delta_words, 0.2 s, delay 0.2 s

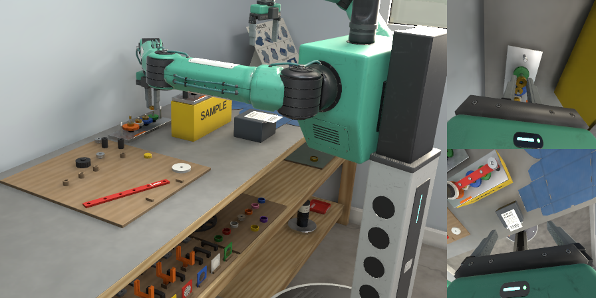R 149 311 1778, 0 100 0, 69 0 72, 110. L -242 559 1776, 1 100 0, 87 0 -50, 23. Base. Camera 1496, 1 38 93, 100 -3 0

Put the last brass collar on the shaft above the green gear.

R right 0 tipaway 0 L left 1 near 2 close 23 B500500500
